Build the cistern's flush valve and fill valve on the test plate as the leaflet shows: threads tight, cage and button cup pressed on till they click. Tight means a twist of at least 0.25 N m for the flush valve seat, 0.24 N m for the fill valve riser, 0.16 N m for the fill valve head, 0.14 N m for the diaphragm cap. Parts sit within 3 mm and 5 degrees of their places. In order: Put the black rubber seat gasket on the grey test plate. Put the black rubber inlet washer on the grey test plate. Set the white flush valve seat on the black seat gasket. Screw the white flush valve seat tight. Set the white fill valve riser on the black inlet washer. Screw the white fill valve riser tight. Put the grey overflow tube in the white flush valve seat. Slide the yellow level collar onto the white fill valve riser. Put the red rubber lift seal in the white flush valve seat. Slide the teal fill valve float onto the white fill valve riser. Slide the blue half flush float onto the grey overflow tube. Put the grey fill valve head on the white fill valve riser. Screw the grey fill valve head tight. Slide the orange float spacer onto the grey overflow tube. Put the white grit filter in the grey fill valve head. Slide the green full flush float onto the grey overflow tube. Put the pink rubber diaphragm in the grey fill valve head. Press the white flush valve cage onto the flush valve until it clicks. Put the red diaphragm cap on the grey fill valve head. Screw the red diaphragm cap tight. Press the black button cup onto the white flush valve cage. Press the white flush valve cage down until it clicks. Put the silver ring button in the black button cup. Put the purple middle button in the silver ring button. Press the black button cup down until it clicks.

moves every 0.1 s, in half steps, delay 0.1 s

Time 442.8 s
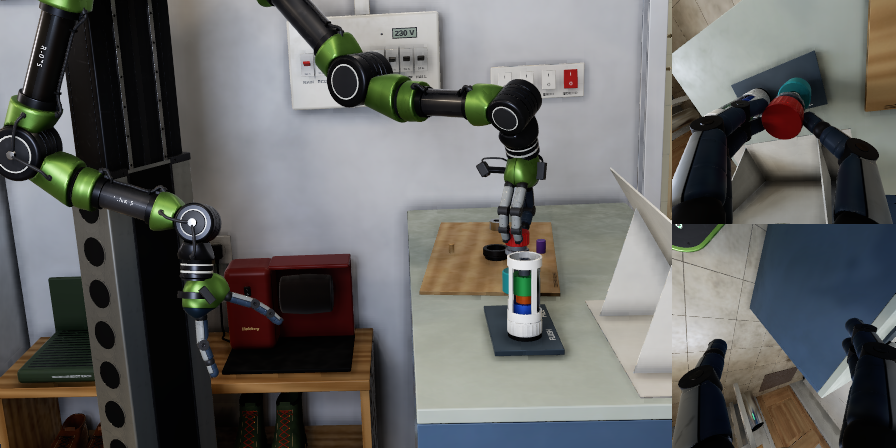C515 R447656634555583496578450538126t500425646i512574647m488574647e353565657 L575614643482597485573523564036t500528645i512475646m488474646e506547696

L500498497500654497500
L500498497500652497500
L500498497499640499500
L500498497499622499500
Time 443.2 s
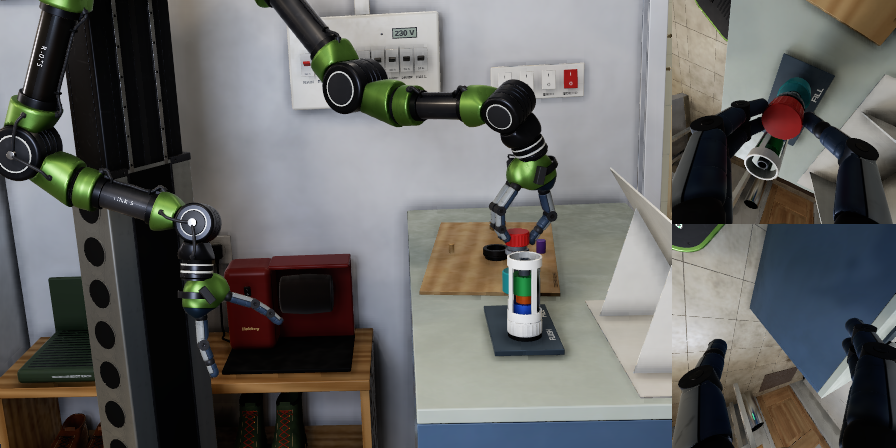C515 R447656634555583496578450538126t500425646i512574647m488574647e353565657 L575614643477597501597523499036t500528645i512475646m488474646e505549699

L499498499497584497500
hold
hold
hold
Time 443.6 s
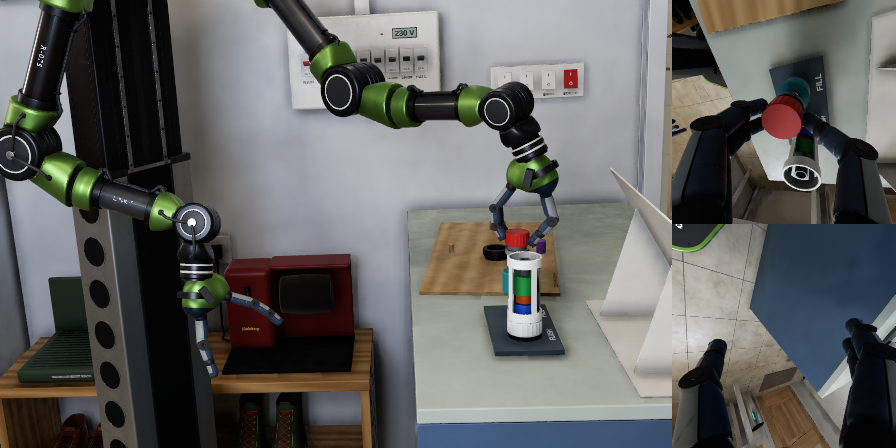C515 R447656634555583496578450538126t500425646i512574647m488574647e353565657 L575614642481598510588522457036t500528645i512474646m488474646e504551700

hold
hold
Lt500491498i500507498m500507498
L499498501500496500500t500497499i500502499m500502499
L499498501500488500500t500501500i500499500m500499500
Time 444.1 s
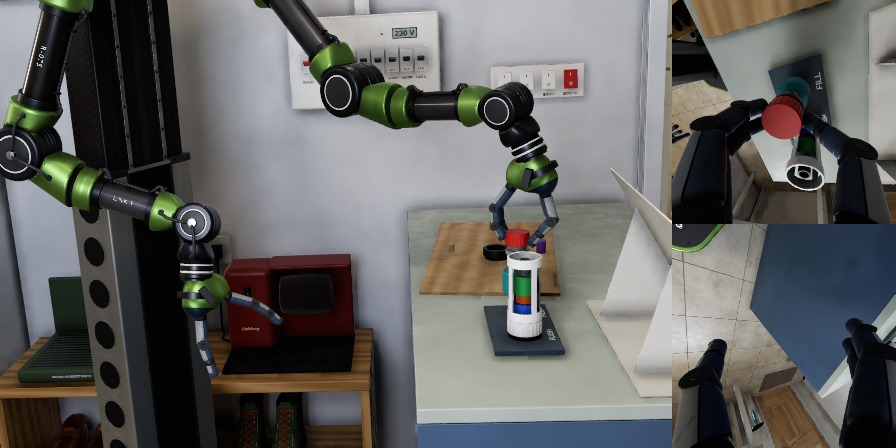C515 R447656634555583496578450538126t500425646i512574647m488574647e353565657 L575614642481598510587522456037t500528645i512474646m488474646e504551700

L500498503500472500500t500502500i500498500m500498500
L499498504500444500500t500503500i500497500m500497500
L499498504500414500500t500504500i500496500m500497500
L497498506500386500500t500503500
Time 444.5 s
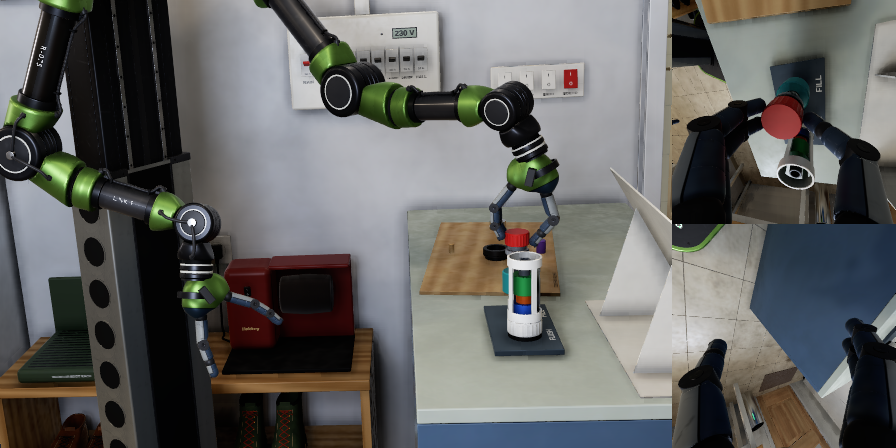C515 R447656634555583496578450538126t500425646i512574647m488574647e353565657 L575614643478597503596522486044t500532645i512470646m488470646e504550699

L497500506500366500500t500501500i500497500m500498500
L499500507500356500500t500501500m500498500
L499498507500350500500
L500498506501348499500
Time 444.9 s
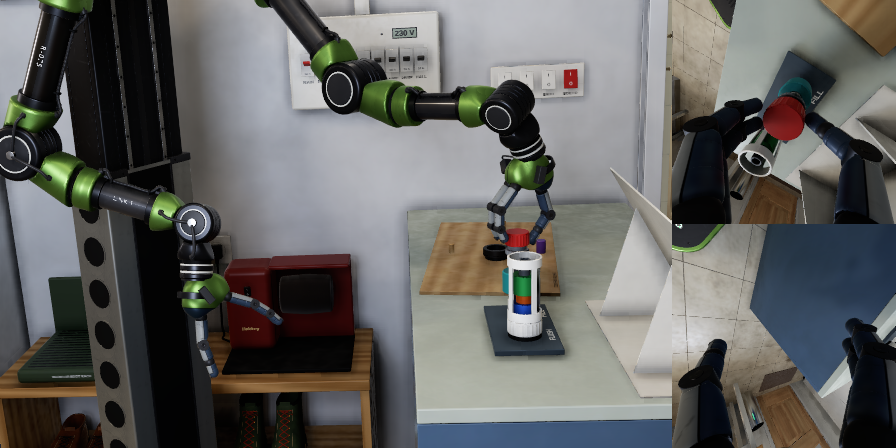C515 R447656634555583496578450538126t500425646i512574647m488574647e353565657 L574614643481597486579523557047t500533645i512468646m488468646e505548697

L497498506501348499500
L497498506503348500500
L496496504503348500500
L496496504503348500500
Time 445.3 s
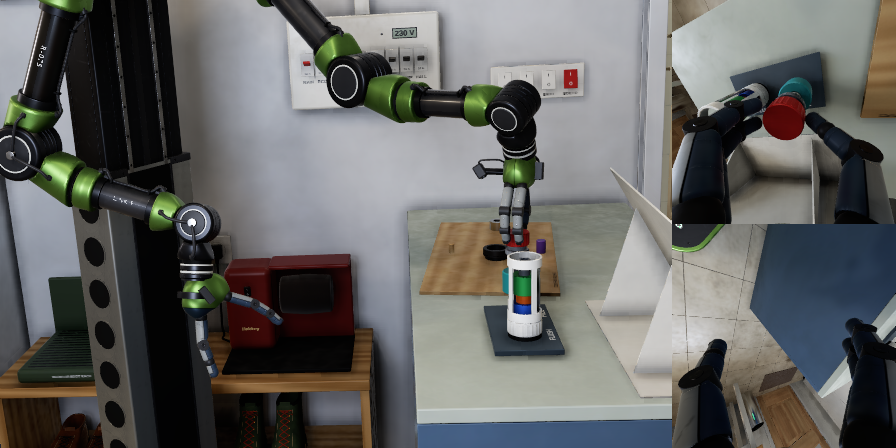C515 R447656634555583496578450538126t500425646i512574647m488574647e353565657 L574614643495597477521523595047t500533645i512468646m488468646e508544695

L496498504501350501500
L494498503501350501500
L494498503501350501500
L494496503501348501500
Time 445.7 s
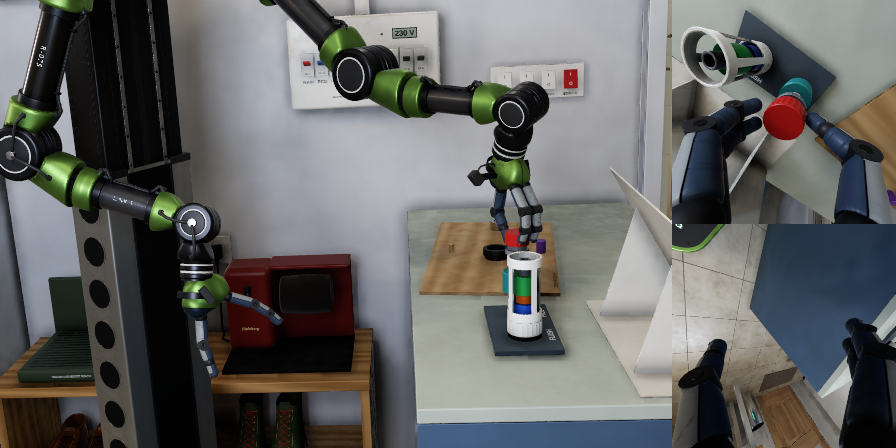C515 R447656634555583496578450538126t500425646i512574647m488574647e353565657 L574614642513597481445524580047t500533645i512468646m488468646e511541694

L494498503501348501500
L496498501499348501500
L494498500499348501500
L494498500499348501500
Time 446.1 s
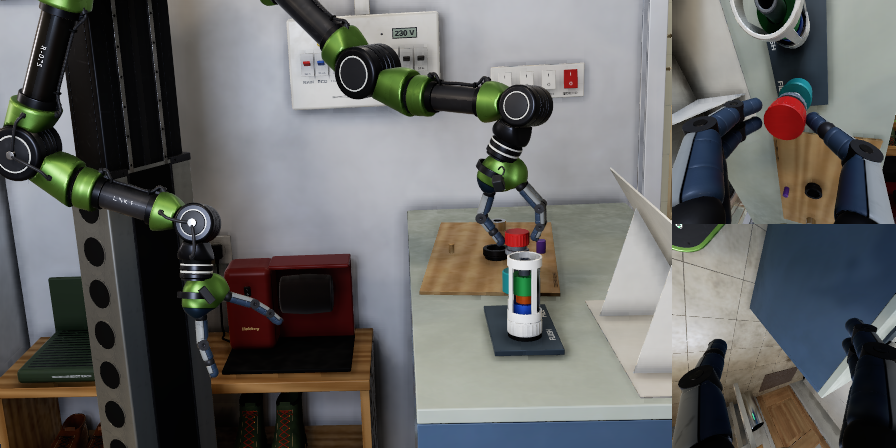C515 R447656634555583496578450538126t500425646i512574647m488574647e353565657 L574614642524597497404524515048t500533645i512468646m488468646e511542696

L496498499499350501500
L497498497499362501500
L496498499497380503500
L497498500497418503500
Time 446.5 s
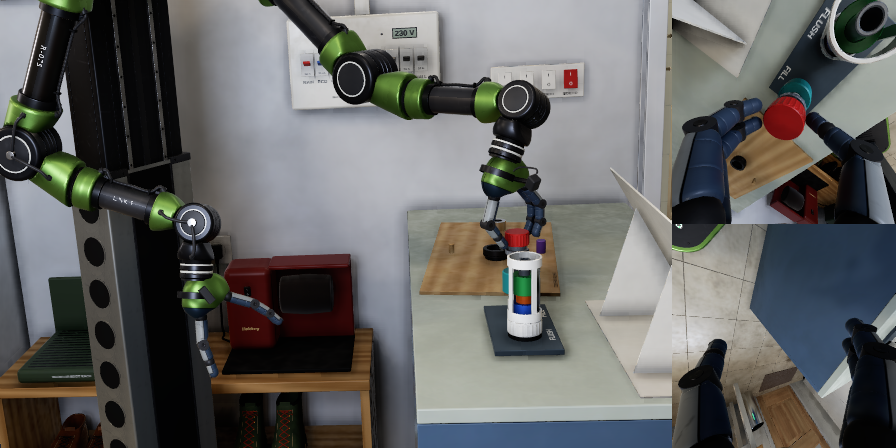C515 R447656634555583496578450538126t500425646i512574647m488574647e353565657 L574614642519597514420524444048t500533645i512468646m488468646e510545698

L497498500499454501500
hold
hold
hold
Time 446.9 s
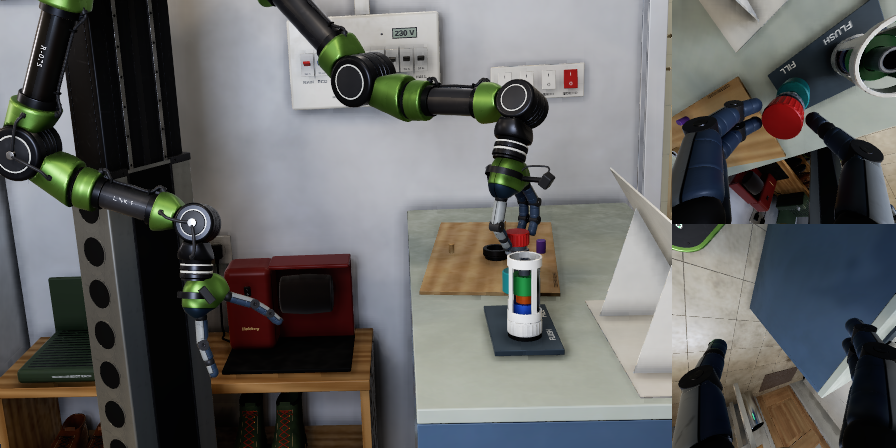C515 R447656634555583496578450538126t500425646i512574647m488574647e353565657 L574614642516597517433523429048t500533645i512468646m488468646e509546698

hold
Lt500497500i500504500m500504500
Lt500496500i500505500m500505500
hold
Lt500496500i500505500m500505500
L497498503499502499500t500496500i500505500m500505500
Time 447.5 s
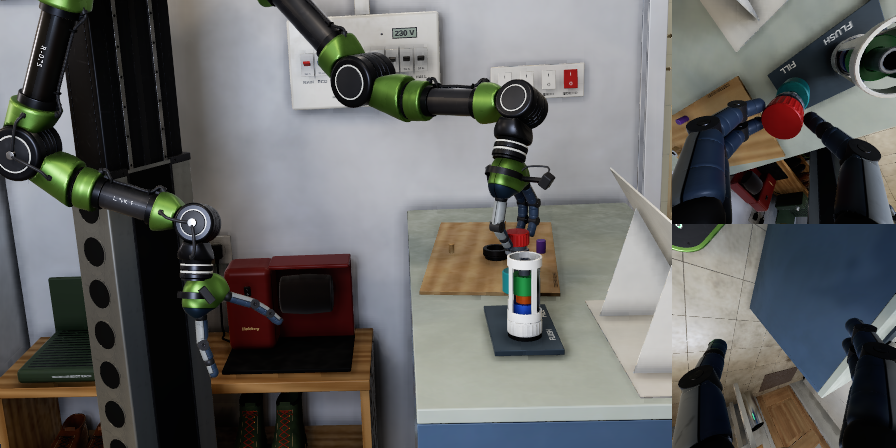C515 R447656634555583496578450538126t500425646i512574647m488574647e353565657 L574614642516597517433523429039t500529645i512473647m488473647e509546698

L497498503499504499500t500501500i500501500m500500501
L497498503500510500500t500496499i500503499m500503499
L497498503500520500500t500491498i500506498m500507498
L497498503500546500500t500487496i500510497m500510497
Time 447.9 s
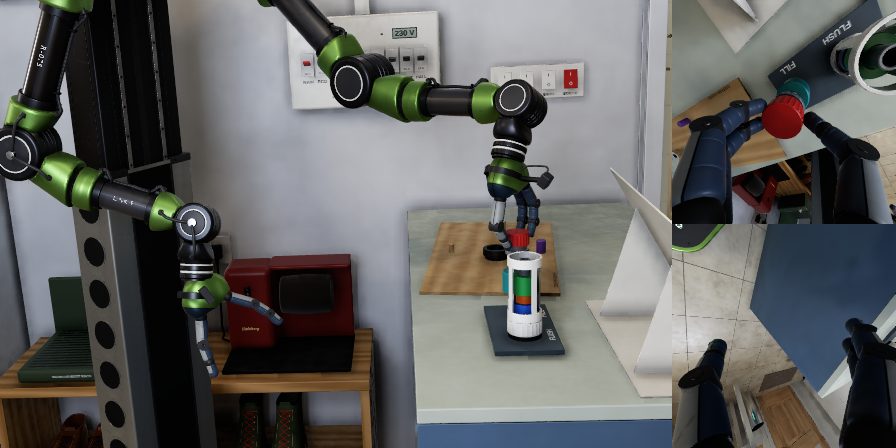C515 R447656634555583496578450538126t500425646i512574647m488574647e353565657 L574614642517597516430523433038t500529645i512474646m488474647e509546699

L497498503500576500500t500488497
L497498506500608500500t500487497i500510498m500510498
L497498506500630500500t500488497
L499498507500644500500
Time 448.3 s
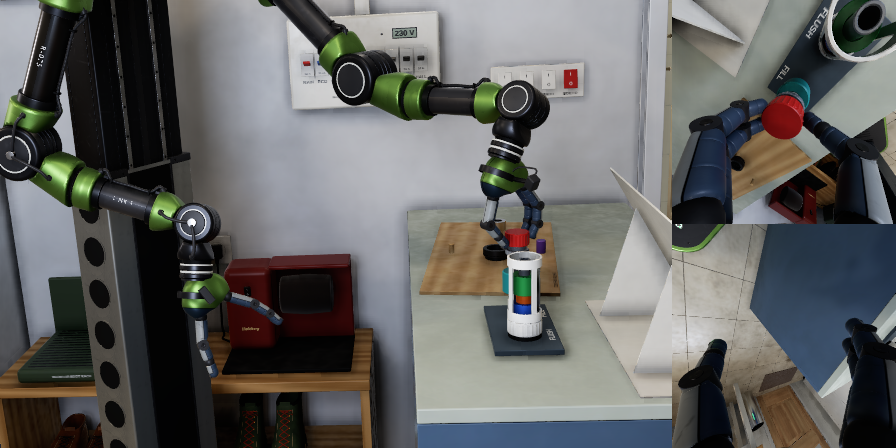C515 R447656634555583496578450538126t500425646i512574647m488574647e353565657 L574614643523597506406523474036t500528645i512474646m488475646e510544697

L499498507500650500500
L500498506501652501500
L500498506503654500500
L501498504503654500500
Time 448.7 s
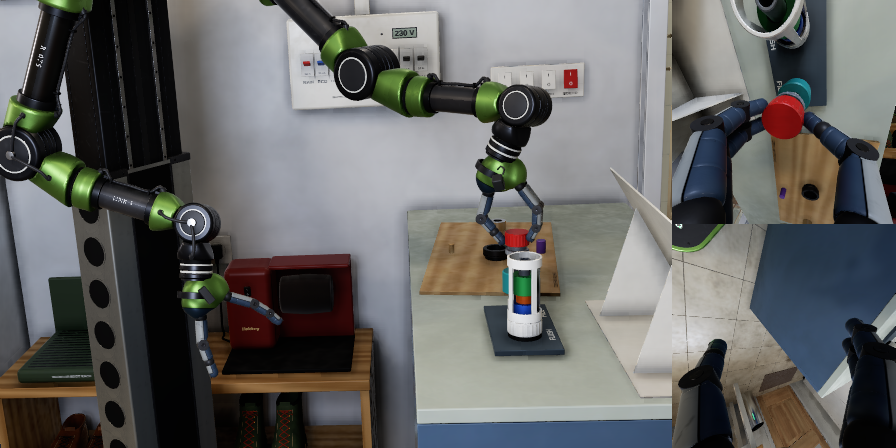C515 R447656634555583496578450538126t500425646i512574647m488574647e353565657 L574614643518597485422524558036t500528645i512475646m488475647e511542695

L501498504501654499500
L501498504501656499500
L503498503501656499500
L503498503503656497500
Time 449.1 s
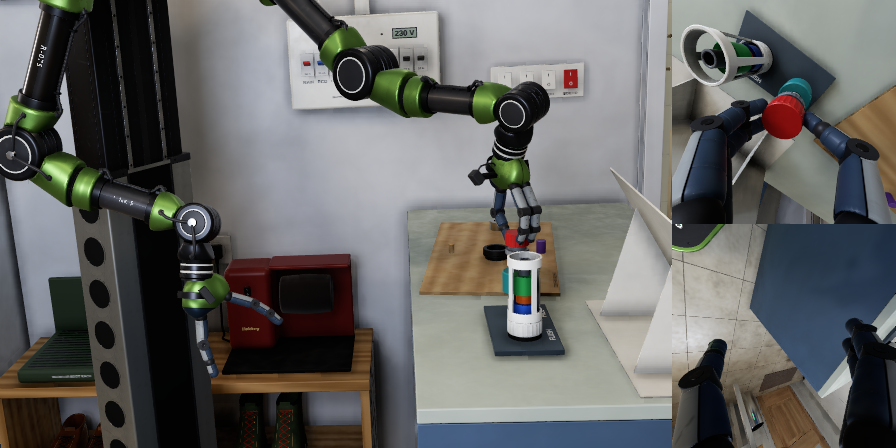C515 R447656634555583496578450538126t500425646i512574647m488574647e353565657 L574614643504597476481524595036t500528645i512475646m488475647e510543695

L504498501503656497500
L503498500501656496500
L503498500500656497500
L501498499500654497500
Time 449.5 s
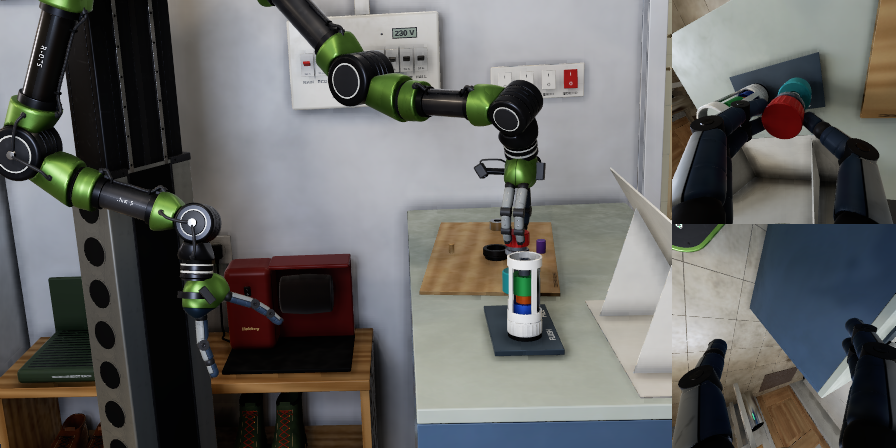C515 R447656634555583496578450538126t500425646i512574647m488574647e353565657 L575614643485597481558524578036t500528645i512475646m488475647e507546696

L501498499500654497500
L500498497499654496500
L500498497499654496500
L497498497497642497500
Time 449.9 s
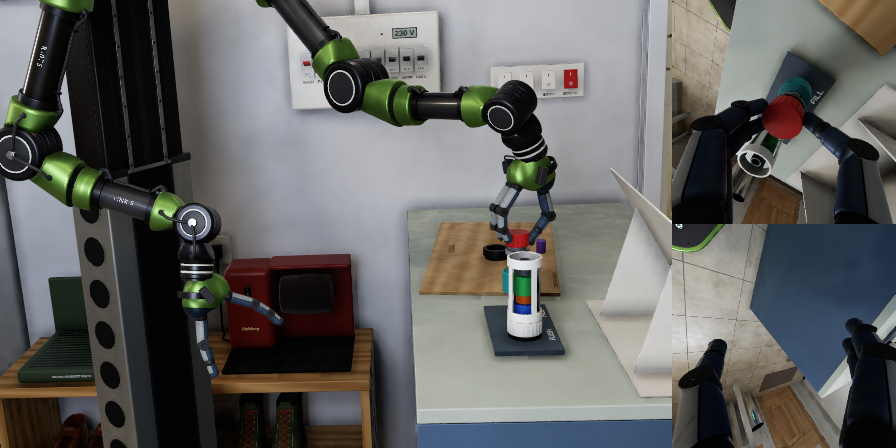C515 R447656634555583496578450538126t500425646i512574647m488574647e353565657 L575614643476597501597524500036t500528645i512475646m488475647e505549698

L499498499497622497500
L499498499497584497500
hold
hold
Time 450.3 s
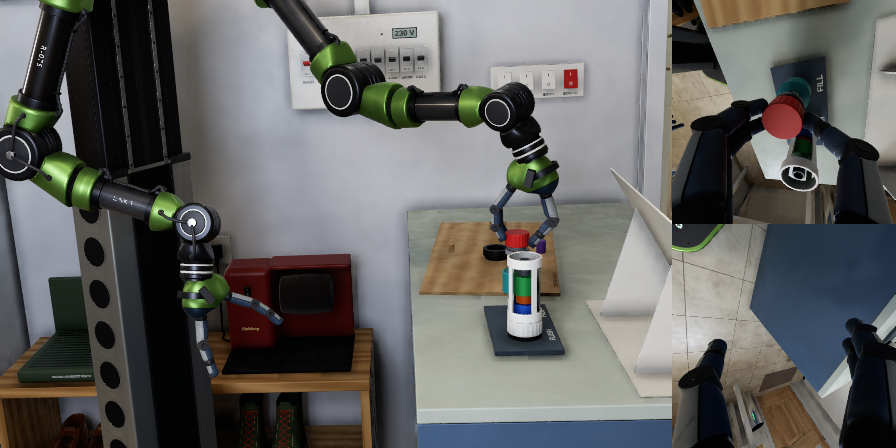C515 R447656634555583496578450538126t500425646i512574647m488574647e353565657 L575614642480597510588523459036t500528645i512475646m488475647e504550700

hold
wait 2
Lt500490498i500507498m500507498
L499498501500498500500t500497499i500502499m500502499
L500498503500488500500t500501500i500499500m500499500
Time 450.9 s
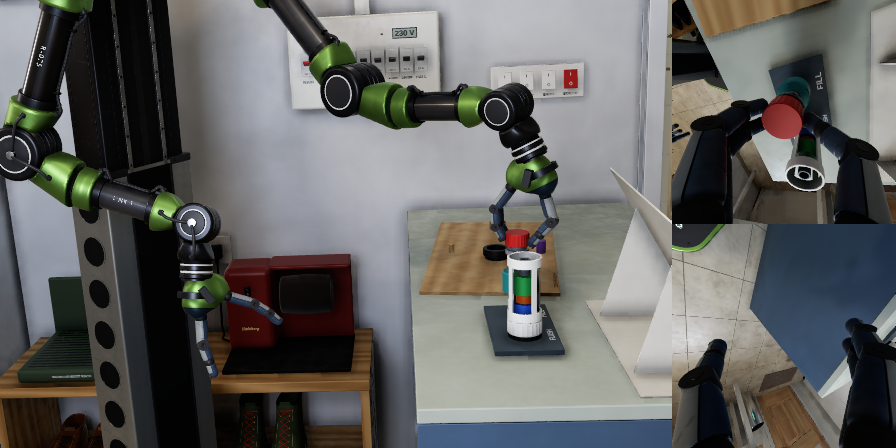C515 R447656634555583496578450538126t500425646i512574647m488574647e353565657 L575614642480598510587522457037t500528645i512474646m488475647e504551700

L500498503500472500500t500502500i500498500m500498500
L499498504500442500500t500503500i500497500m500497500
L499498504500412500500t500504500i500496500m500497500
L497498506500382500500i500497500
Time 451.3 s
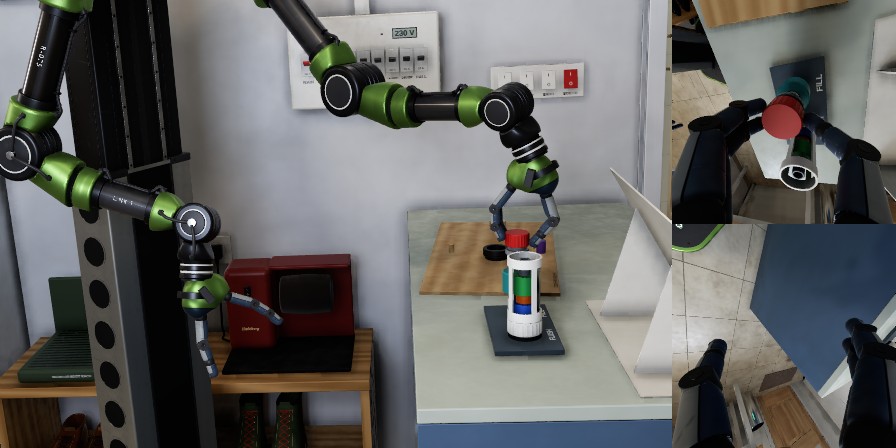C515 R447656634555583496578450538126t500425646i512574647m488574647e353565657 L575614643478597504595523480043t500531645i512471647m488471647e504550699

L499498507500364500500t500501500i500497500m500496500
L499498507500352500500
L499498507501346499500t500500501
L497498506501344499500i500499500
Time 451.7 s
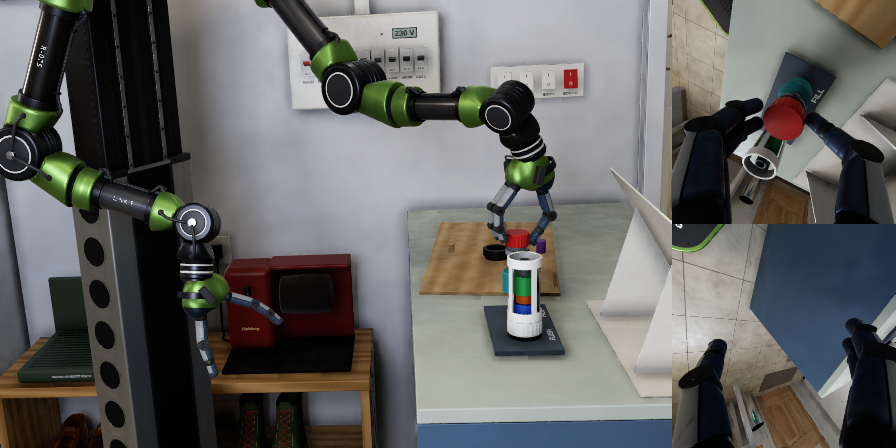C515 R447656634555583496578450538126t500425646i512574647m488574647e353565657 L574614643479597489588524542047t500533645i512469647m488468647e505548697

L497498506501344499500
L497498506503344500500
L496498504501346501500
L496498504501346501500
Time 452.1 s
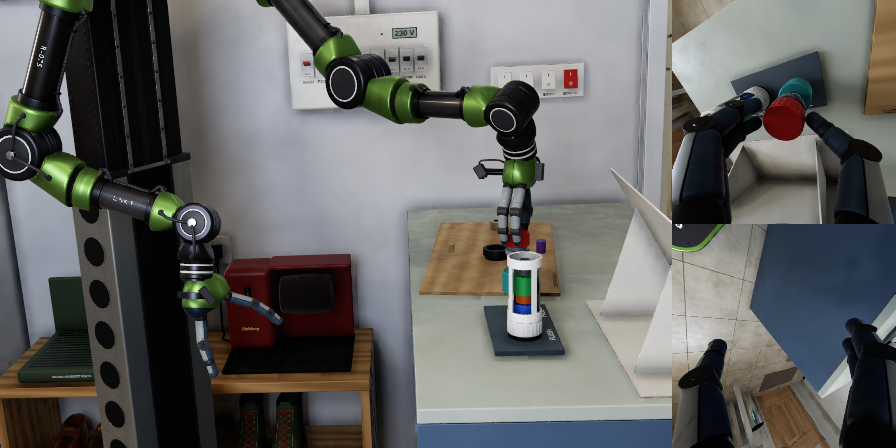C515 R447656634555583496578450538126t500425646i512574647m488574647e353565657 L574614643494597477527524593048t500533646i512468647m488468647e508544695

L494498503501346501500
L494496503501344501500
L494498503501344501500
L496496501500344503500
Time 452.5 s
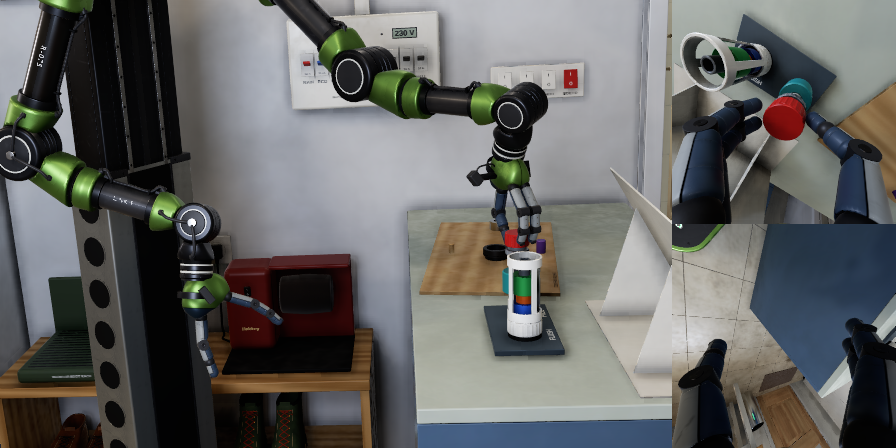C515 R447656634555583496578450538126t500425646i512574647m488574647e353565657 L574614642513597480448524582048t500533646i512468647m488468647e511542694

L496498501500346503500
L496498501500346503500
L496498501500344503500
L496498499499344504500
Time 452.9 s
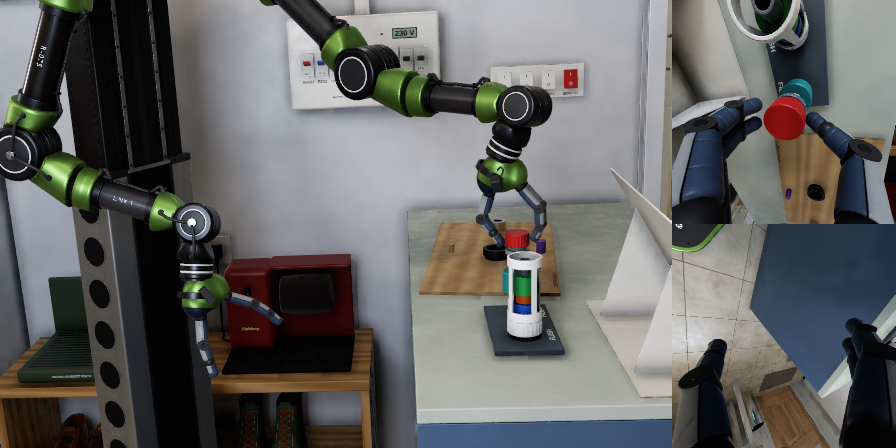C515 R447656634555583496578450538126t500425646i512574647m488574647e353565657 L574614642524597496404524517048t500533646i512468647m488468647e511542696

L496498499499344504500
L497498497497344503500
L499498499499344501500
L500498500499344501500
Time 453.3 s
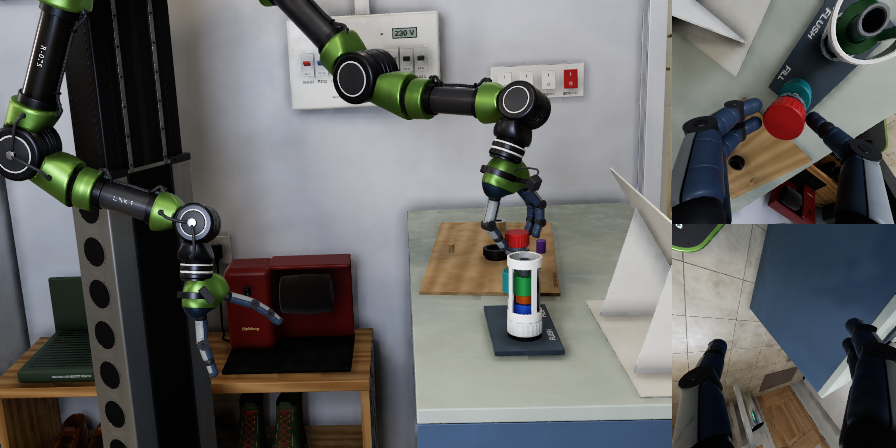C515 R447656634555583496578450538126t500425646i512574647m488574647e353565657 L574614642518597515424523439048t500533646i512468647m488468647e509545698

L500498500497348500500
L500498500497360500500
L500498497497378500500
L499498499497416500500
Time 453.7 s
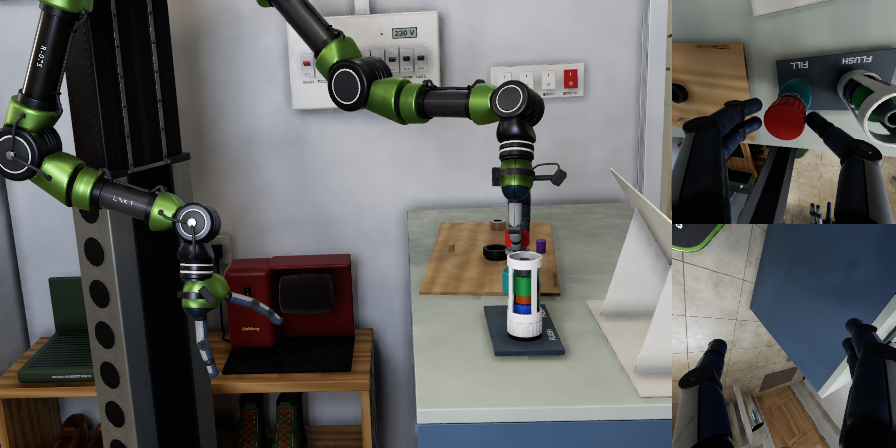C515 R447656634555583496578450538126t500425646i512574647m488574647e353565657 L575614643502597523491523403048t500533646i512468647m488468647e507549700

hold
L497498500499480499500
hold
hold
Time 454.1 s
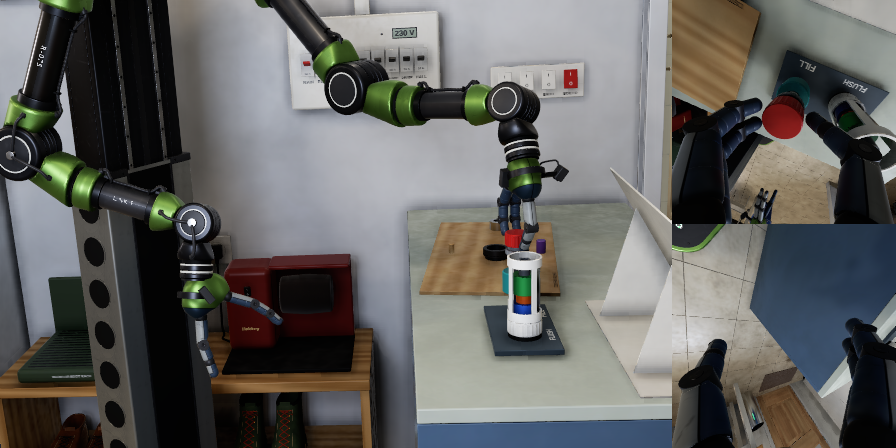C515 R447656634555583496578450538126t500425646i512574647m488574647e353565657 L575614642496598522519522404048t500533646i512468647m488468647e506550701

hold
Lt500495500i500504500m500504500
L497500500500502500500i500505500m500505500
Lt500495500m500505500
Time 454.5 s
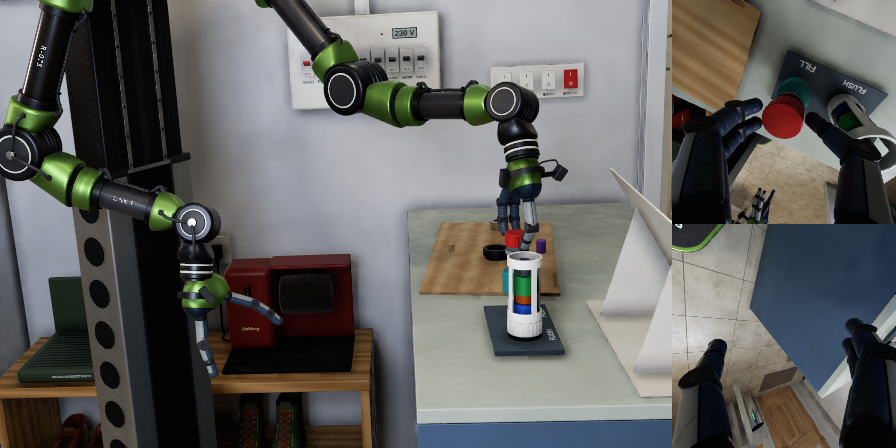C515 R447656634555583496578450538126t500425646i512574647m488574647e353565657 L574614642496598522519522404042t500530646i512471647m488470647e506550701

Li500505500m500505500
L499498501500502500500t500500499i500505500m500505500
L499498501500504500500t500498500i500501500m500501500
L499498501500510500500t500493498i500504499m500504499
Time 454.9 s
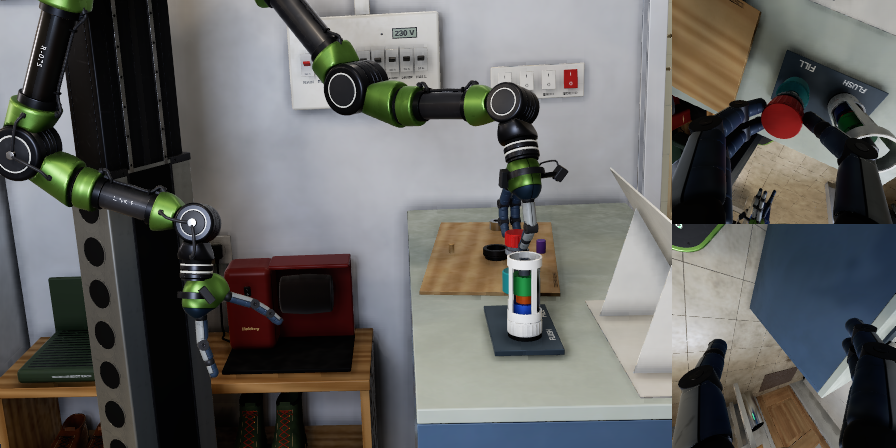C515 R447656634555583496578450538126t500425646i512574647m488574647e353565657 L574614642496597522518522404039t500529645i512473647m488473647e506550700

L497498500500522500500t500487497i500507498m500507498
L496498501500548500500t500485496i500510497m500510497
L494498503500576500500t500487496
L494498503500606500500t500487496i500511497m500511497
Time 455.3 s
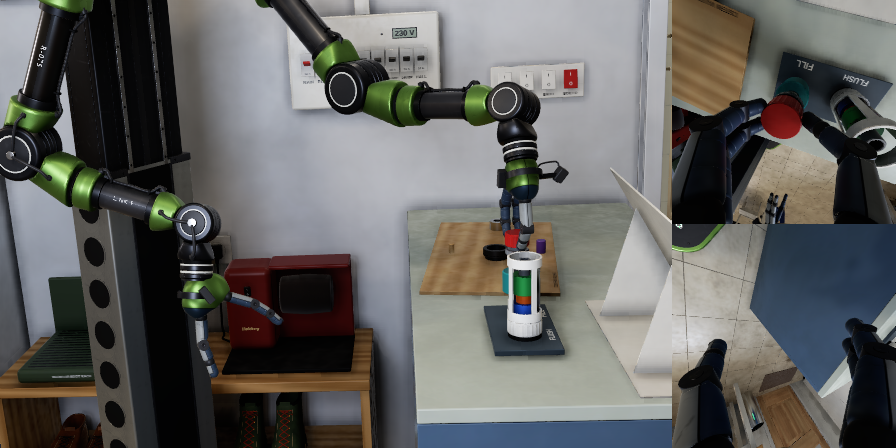C515 R447656634555583496578450538126t500425646i512574647m488574647e353565657 L574614642501597523497523403036t500527645i512474646m488474647e506549700

L493498504500630500500
L493498504500644500500
L494498506500650500500
L494498506501652501500
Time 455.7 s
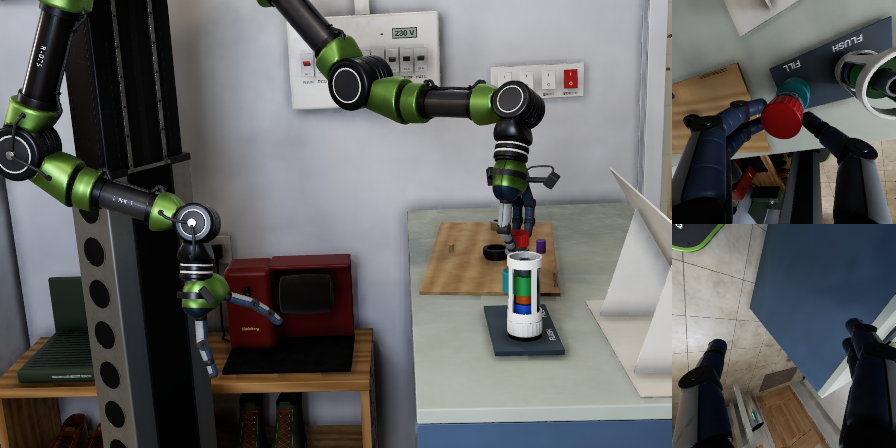C515 R447656634555583496578450538126t500425646i512574647m488574647e353565657 L574614642518597515426523436036t500527645i512474646m488474647e509547699

L497498506501654501500
L497498506500654503500
L499498507500654503500
L500498506501654501500
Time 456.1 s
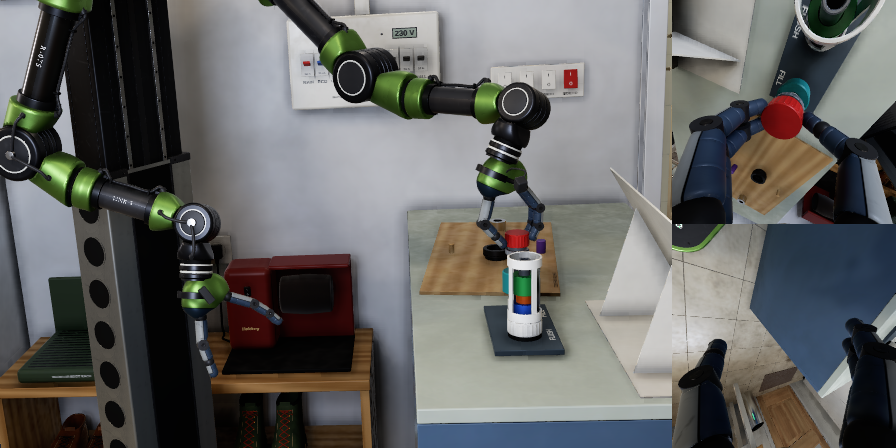C515 R447656634555583496578450538126t500425646i512574647m488574647e353565657 L574614643523597499403523502036t500527645i512474646m488474646e511543696

L500498506503654500500
L501498504503654500500
L501498504501654499500
L503498503501654499500
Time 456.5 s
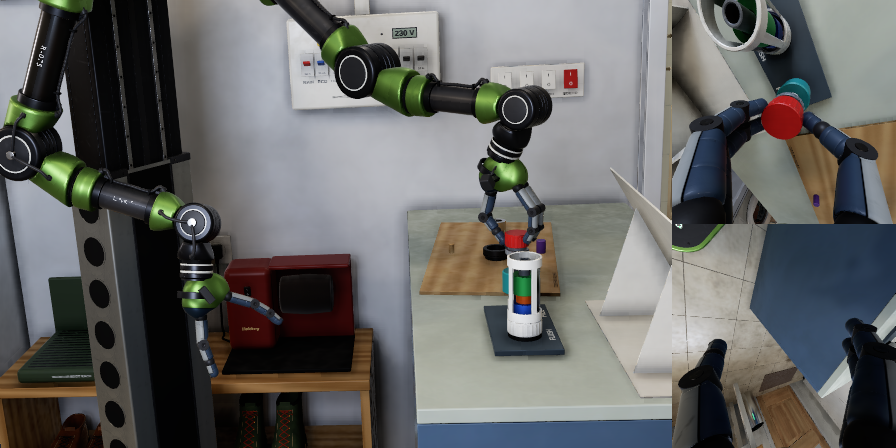C515 R447656634555583496578450538126t500425646i512574647m488574647e353565657 L574614643515597482436523573036t500528645i512474646m488474646e511541694

L503498503501654499500
L504498501501654499500
L504498501501656499500
L503498500501656496500
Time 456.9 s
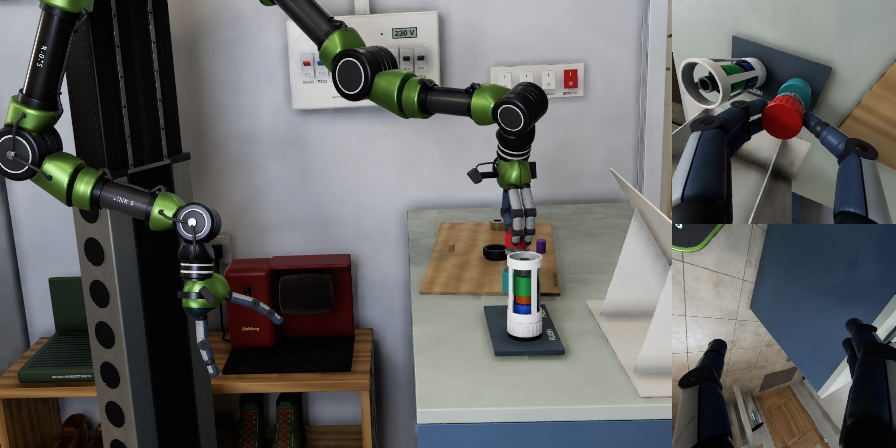C515 R447656634555583496578450538126t500425646i512574647m488574647e353565657 L574614643496597477510523597036t500528645i512474646m488474646e509543694

L501498499501654496500
L501498499500642497500
L501498499500622497500
L500498500499584496500
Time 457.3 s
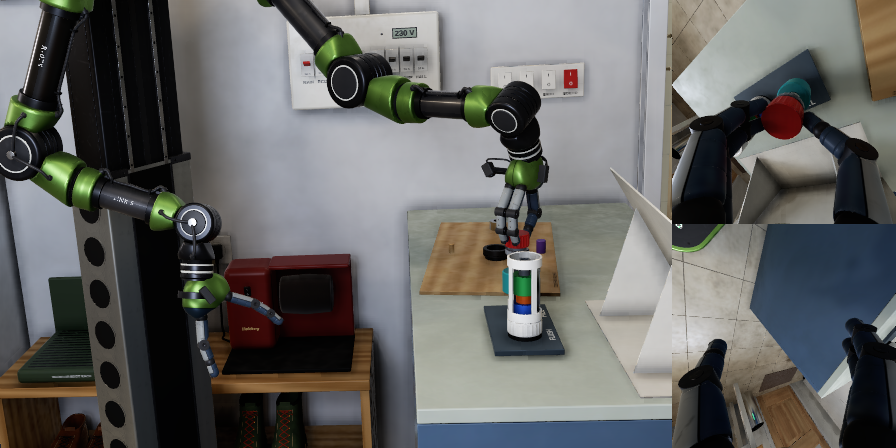C515 R447656634555583496578450538126t500425646i512574647m488574647e353565657 L575615643481597486575523562036t500528645i512474646m488475646e507546696

L500498500499548496500
hold
hold
hold
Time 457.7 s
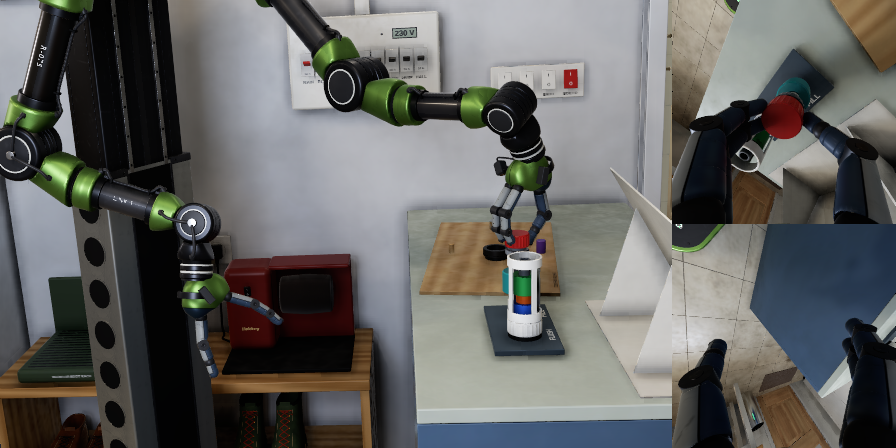C515 R447656634555583496578450538126t500425646i512574647m488574647e353565657 L575614643480598490586522546036t500528645i512474646m488475646e506548697

hold
L499498501497518500500
L499498501497530500500
L499498501499528499500
hold
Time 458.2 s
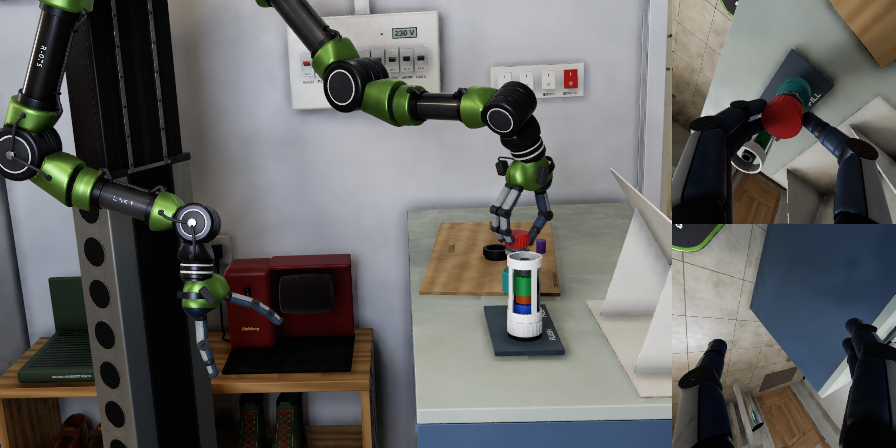C515 R447656634555583496578450538126t500425646i512574647m488574647e353565657 L575614643479597492590522537036t500527645i512474646m488475646e505548697

L497498503499510499500
hold
hold
hold
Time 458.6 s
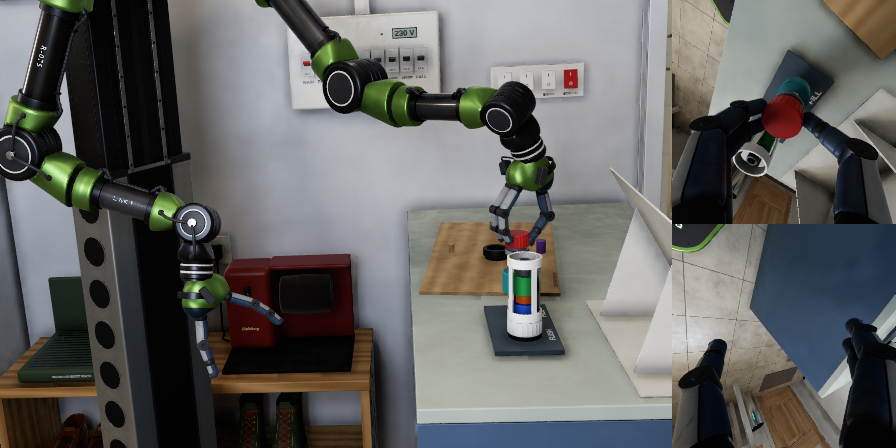C515 R447656634555583496578450538126t500425646i512574647m488574647e353565657 L575614643479598492591522535036t500527645i512474646m488475646e505548697

Lt500490498i500508498m500506498
Lt500497499i500503499m500502499
Lt500501500i500499500m500499500
Lt500502500i500498500m500499500
Lt500503500i500496500m500497500
Lt500504500i500495500m500496500
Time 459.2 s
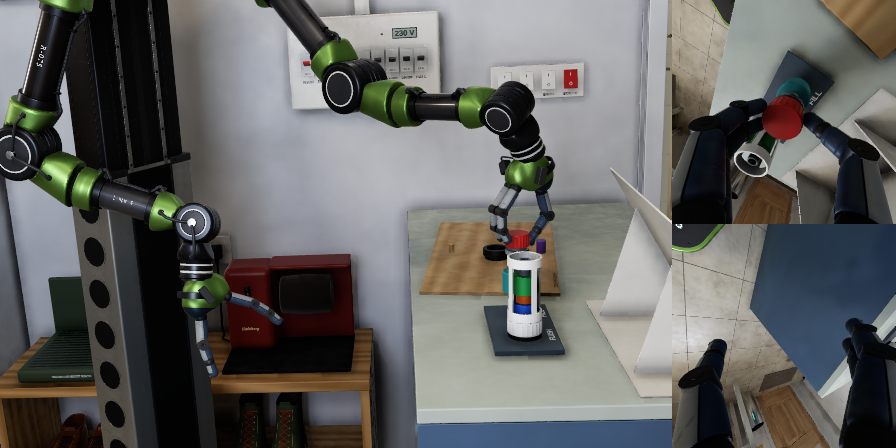C515 R447656634555583496578450538126t500425646i512574647m488574647e353565657 L575614643479598492592522534040t500530645i512473646m488473646e505549698

Lt500513500i500488500m500486500
L500498500t500514500i500486500m500485500
L500498500500500500500t500511500
L499498501
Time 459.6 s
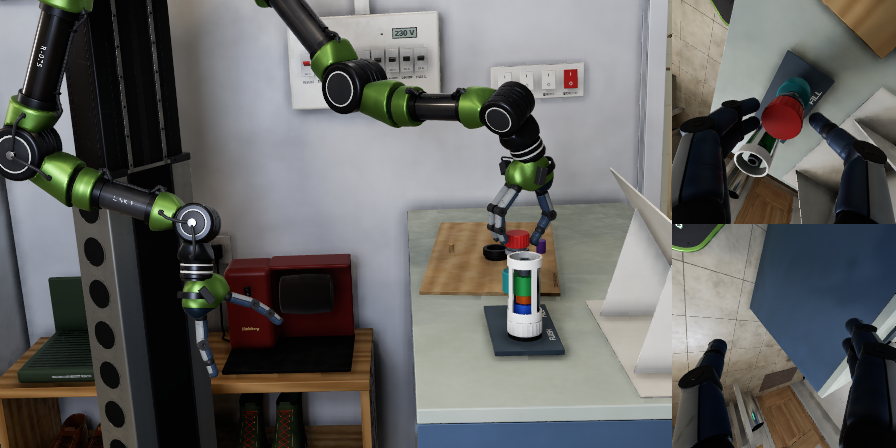C515 R447656634555583496578450538126t500425646i512574647m488574647e353565657 L575614643479598492592522533064t500542645i512461647m488460647e505549698

hold
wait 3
L499496501
L499482501
L497466506500500497500
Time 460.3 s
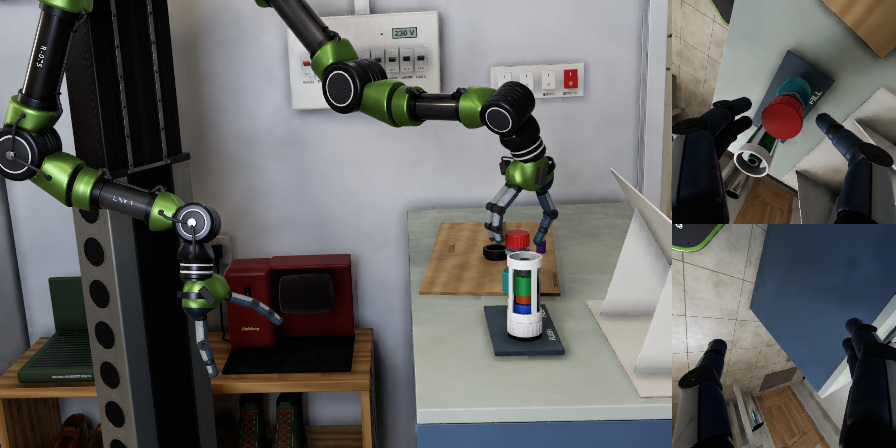C515 R447656634555583496578450538126t500425646i512574647m488574647e353565657 L575614643479597492592522533070t500545645i512457646m488457646e505548698

L499452524501500496500
L500448551503502494500
L505456586503502492500
L506470616504502490500
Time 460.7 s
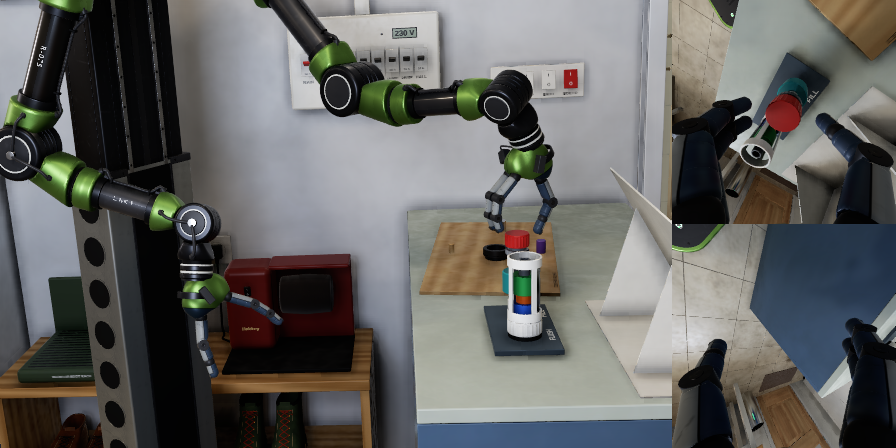C515 R447656634555583496578450538126t500425646i512574647m488574647e353565657 L575608647481598493592520533071t500545645i512457646m488457646e502553702

L508490637503502489500
L509502644504504487500
L509514647504506487500
L508522646506506489500
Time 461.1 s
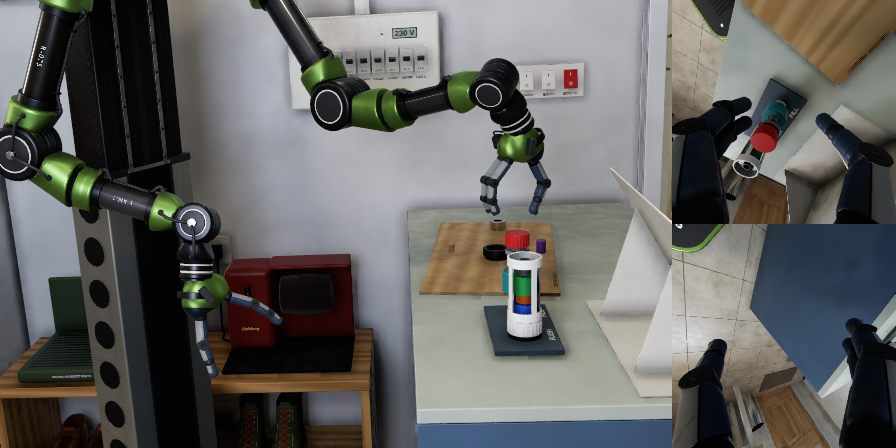C515 R447656634555583496578450538126t500425646i512574647m488574647e353565657 L577606667488599495594513532071t500545645i512457646m488457646e495561714

L506528647506504489500
L506532644504504487500
L506538644504504487500
L505542643504506487500
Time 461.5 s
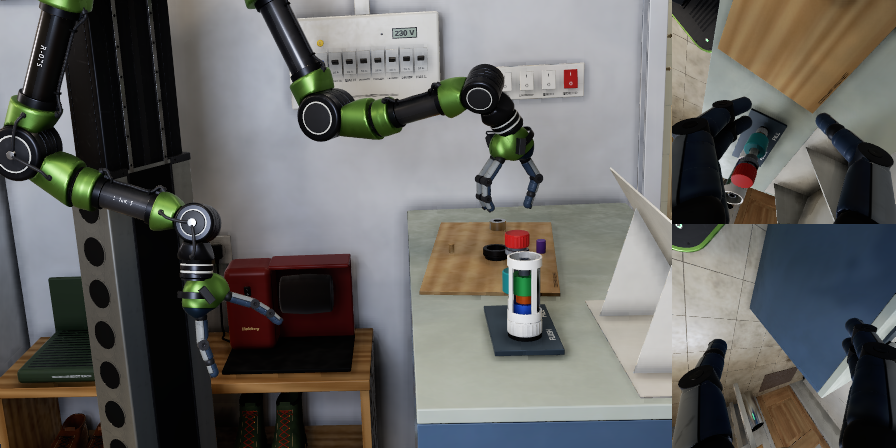C515 R447656634555583496578450538126t500425646i512574647m488574647e353565657 L579610690494600497595507530071t500545645i512457646m488457646e487567725

L506548641504506490500
L506552639503504492500
L506558636503504494500
L505564632
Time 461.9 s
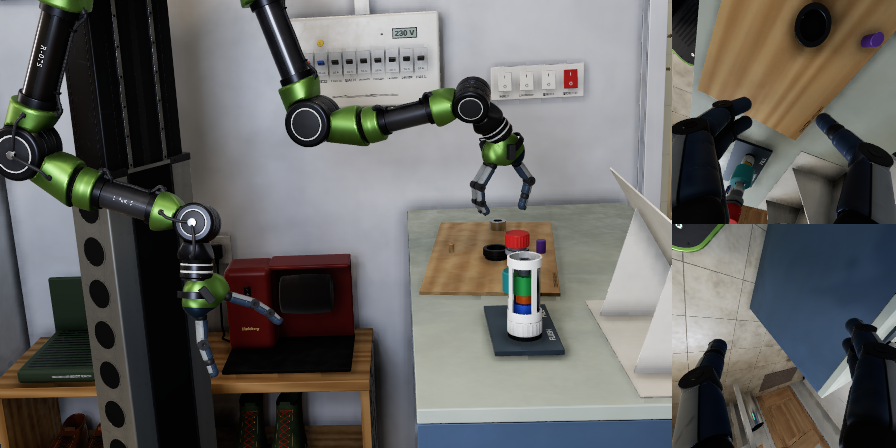C515 R447656634555583496578450538126t500425646i512574647m488574647e353565657 L580618712499600499596501527071t500545645i512457646m488457646e481570733

L505572620
L503578602
L502574569
L499562541
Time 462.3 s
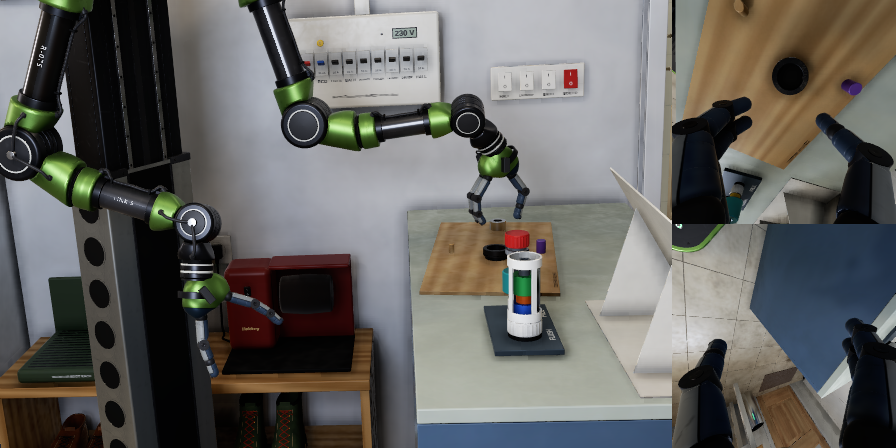C515 R447656634555583496578450538126t500425646i512574647m488574647e353565657 L581629730499600500597501526071t500545645i512457646m488457646e479571737

L497540517
hold
hold
hold
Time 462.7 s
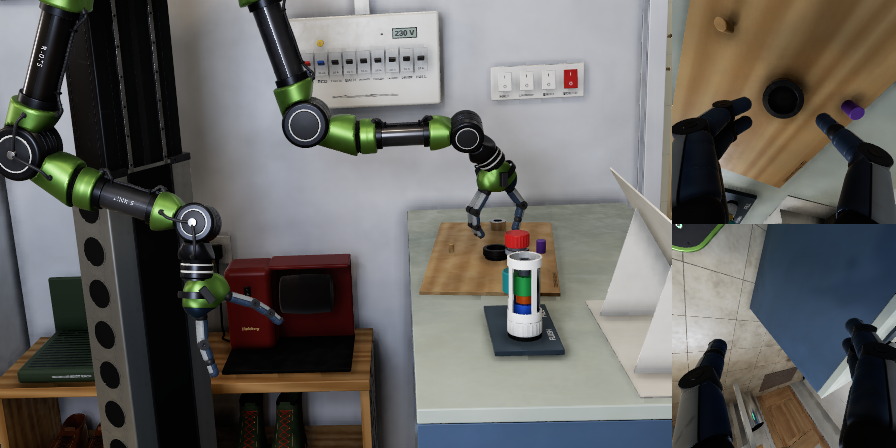C515 R447656634555583496578450538126t500425646i512574647m488574647e353565657 L581636734500600500597500526071t500545645i512457646m488457646e479571737

hold
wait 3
L497498497
hold
hold
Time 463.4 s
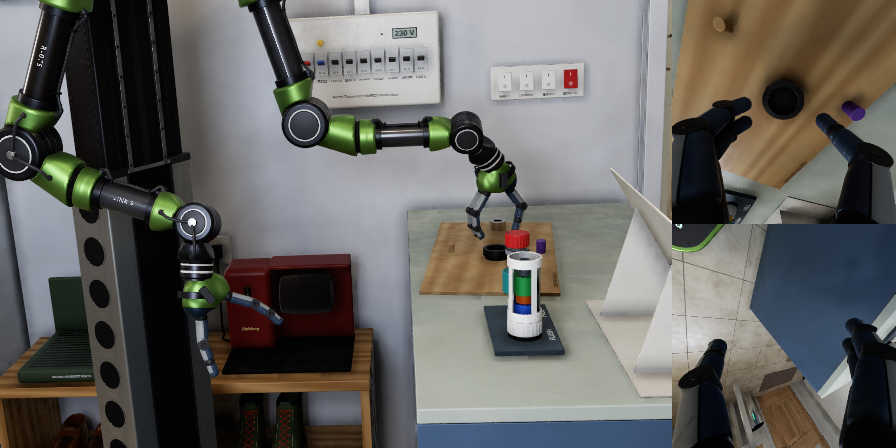C515 R447656634555583496578450538126t500425646i512574647m488574647e353565657 L581636733500600500597500526071t500545645i512457646m488457646e479571737

hold
hold
L497510503
L496524504
L496540504
